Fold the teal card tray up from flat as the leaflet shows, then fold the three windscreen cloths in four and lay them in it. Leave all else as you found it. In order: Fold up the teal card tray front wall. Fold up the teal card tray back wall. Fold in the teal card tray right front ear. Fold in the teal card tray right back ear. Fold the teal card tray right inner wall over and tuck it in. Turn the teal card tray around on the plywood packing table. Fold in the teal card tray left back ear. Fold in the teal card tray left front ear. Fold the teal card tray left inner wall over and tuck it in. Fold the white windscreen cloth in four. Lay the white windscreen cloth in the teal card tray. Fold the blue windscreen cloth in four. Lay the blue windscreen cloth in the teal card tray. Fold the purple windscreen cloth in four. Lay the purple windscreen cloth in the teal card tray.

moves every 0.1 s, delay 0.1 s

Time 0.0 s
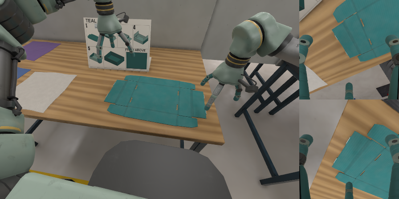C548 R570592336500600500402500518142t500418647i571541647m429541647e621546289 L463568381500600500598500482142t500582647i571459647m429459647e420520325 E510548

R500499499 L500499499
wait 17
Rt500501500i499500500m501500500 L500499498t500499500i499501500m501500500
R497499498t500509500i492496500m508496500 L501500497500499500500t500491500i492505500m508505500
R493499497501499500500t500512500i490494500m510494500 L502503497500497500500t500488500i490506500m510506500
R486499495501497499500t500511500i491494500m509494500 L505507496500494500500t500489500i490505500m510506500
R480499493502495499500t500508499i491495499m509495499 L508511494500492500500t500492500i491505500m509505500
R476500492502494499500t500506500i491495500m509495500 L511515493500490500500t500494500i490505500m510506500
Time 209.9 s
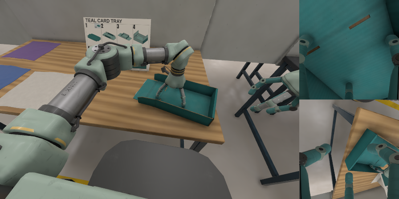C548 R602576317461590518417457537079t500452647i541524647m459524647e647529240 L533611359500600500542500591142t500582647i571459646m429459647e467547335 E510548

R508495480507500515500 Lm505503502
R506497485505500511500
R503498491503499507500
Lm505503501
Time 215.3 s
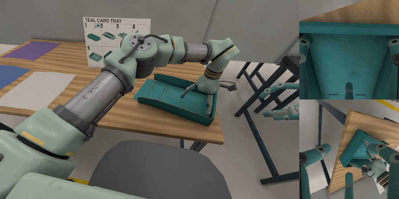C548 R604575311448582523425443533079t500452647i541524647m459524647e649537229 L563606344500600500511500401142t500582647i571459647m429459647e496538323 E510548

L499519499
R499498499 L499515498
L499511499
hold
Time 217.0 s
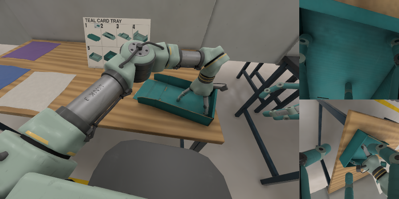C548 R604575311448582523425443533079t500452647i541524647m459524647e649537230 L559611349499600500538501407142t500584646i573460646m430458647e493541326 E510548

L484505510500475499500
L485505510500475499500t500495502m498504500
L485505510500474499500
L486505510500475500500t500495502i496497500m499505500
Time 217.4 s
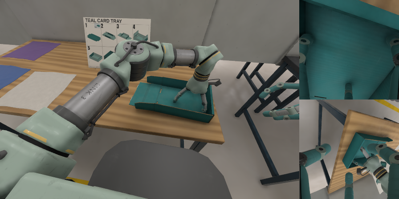C548 R604575311448582524425443533079t500452647i541524647m459524647e649537230 L556611352500600501558500418142t500583646i572461647m429457646e489542328 E510548

L486505509500474500500i496496500
L486505509499474500500m499506501
L486505509500474500500t500495502i497495501m500505501
L487505508500474500500
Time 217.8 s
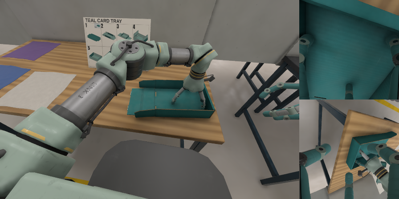C548 R604575311448582524425442533079t500452647i541524647m459524647e649537230 L552611354501600500575500434142t500582647i571460646m427458646e486542329 E510548

L487505508500474500500i497495501
L487505508499474500500m502505502
L487505507499474501500
L487505507499474501500
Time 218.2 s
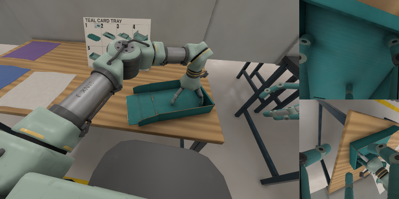C548 R604575311448582524425443533079t500452647i541524647m459524647e649537230 L549611357501600500588499453142t500581647i572460647m427458646e484542330 E510548

L487505506500474501500i496495500m503506502
L487505506500474500500
L488505505500474500500t500497501m504505502e492509503
L488505505499474500500e494509503
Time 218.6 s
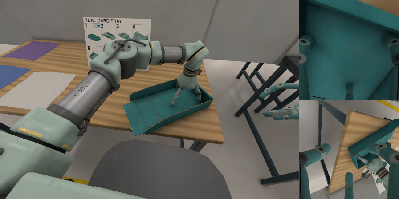C548 R604575311448582523425443533079t500452647i541524647m459524647e649537230 L546611358501600501597499475142t500581647i571459647m427459646e481542331 E510548

L489505505499474500500e494509502
L489505504499474501500t500498501i497495500m504506503e496510502
L489505504500474501500e496509502
L489505503500474501500i496496500m504506503e496508502
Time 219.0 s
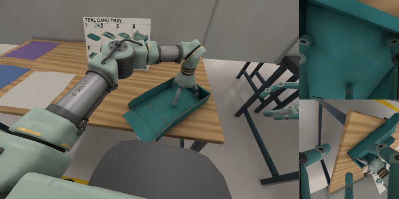C548 R604574311448582524425442533079t500452647i541524647m459524647e649537230 L544610360501600500600499499142t500581647i571459647m428459646e479543332 E510548

L489505503500474500500t500499500m504506502
L489505502500474500500m504506502
L490505502500474500500i498496499
L490505501500474500500
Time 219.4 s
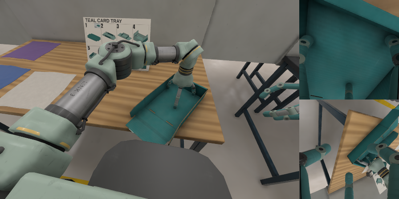C548 R604575311448582524425442533079t500452647i541524647m459524647e649537230 L542611361500600500597500522142t500581647i570459647m429458646e477544332 E510548

L491505501500474500500
L491505501500474500500i499496500
L491505501500474500500m504507502
L491505501500474500500
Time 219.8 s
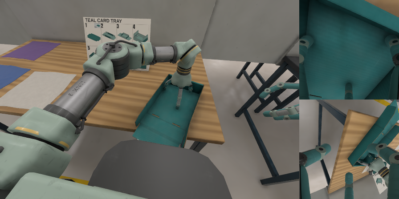C548 R604575311448582524425443533079t500452647i541524647m459524647e649537229 L540611361500600500590500544142t500581647i570459646m429458646e475545333 E510548

L492505500500474500500m503508503
L492505500500474500500t500499501i499496500
L492505499500474500500
L492505499500474500500
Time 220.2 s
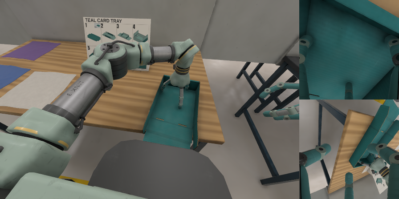C548 R604575311448582523425443533079t500452647i541524647m459524647e649537229 L538611361500600500577500564142t500581647i570459647m430459647e473545333 E510548

L492506498500474500500t500499500m502507502
L493506498500474500500t500500499i500495500
L493506497500474500500i500495499m502507501
L493506497500473500500m501507501
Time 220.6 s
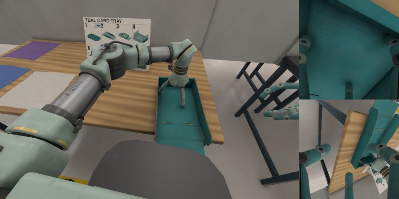C548 R604575311448582524425443533079t500452647i541524647m459524647e649537229 L537611361500600500560500580142t500581646i571459647m430459647e472546334 E510548

L494506497500473500500
L494505496500473500500
L494505496500474500500i498495499
L494505495500474500500m501506501
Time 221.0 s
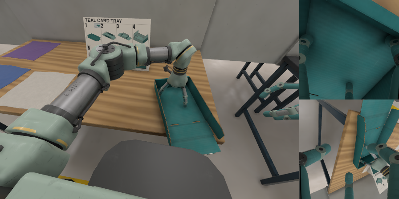C548 R604575311448582523425443533079t500452647i541524647m459524647e649537229 L536611360500600500539500592142t500581646i571459647m430460647e470547334 E510548

L494505495500474500500t500501501
L495505495500474500500m501505501
L495505494500474500500
L495505494500475500500
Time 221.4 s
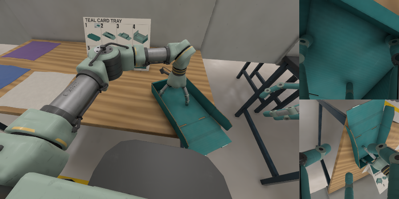C548 R604575311448582523425443533079t500452647i541524647m459524647e649537229 L535611359501600500516500599142t500582647i571460646m429461647e468548334 E510548

L495505493500476500500i498494500m500504501
L496506494500479500500m500503501
L497506495500484500500
L497506496500489500500t500501499
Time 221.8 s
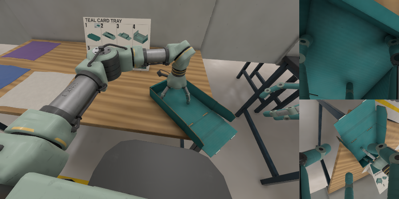C548 R604575311448582523425443533079t500452647i541524647m459524647e649537229 L534611358501600501496499600142t500582647i572459646m429461647e467549335 E510548

Lm500502501
hold
Lm500502500
Lt500501499i497494500m500502500
hold
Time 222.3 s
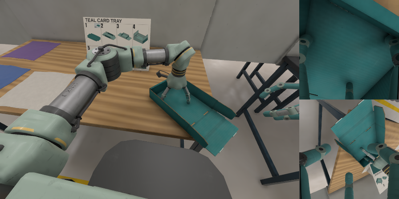C548 R604575311448582523425443533079t500452647i541524647m459524647e649537229 L534611357500600500493500600142t500581647i572459647m429460647e467549335 E510548

Lm500501500
L497504498t500502499i496494500
L497502498
L498499498
L498496499t500502500m500501500
L498494499500499500500i497496500
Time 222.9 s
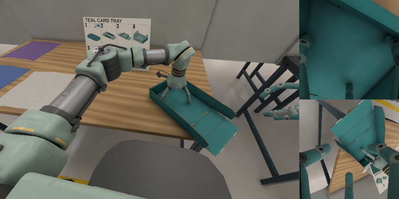C548 R604575311448582523425443533079t500452647i541524647m459524647e649537229 L534611357500600500492500600142t500582646i570457647m429460647e467549334 E510548

L498493500500502500500
L498494502500508500500i499499500m500499500
L498495505500514500500t500499500i502504500
L498497507500518500500i503505500
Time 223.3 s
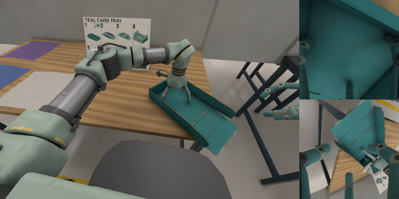C548 R604575311448582523425443533079t500452647i541524647m459524647e649537229 L534609357500600500496500600142t500583646i568454647m429460647e467547334 E510548

L498497508500521499500m500499500
L496498508500521499500
L494498508501522499500
L493499507501521500500
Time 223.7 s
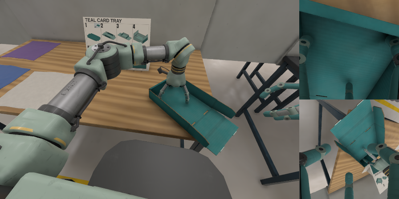C548 R604575311448582523425443533079t500452647i541524647m459524647e649537229 L533609360500600500516500599142t500582646i571459647m429459647e467546334 E510548

L494500506501520500500
L496501504500515500500
L497503502
L498505500
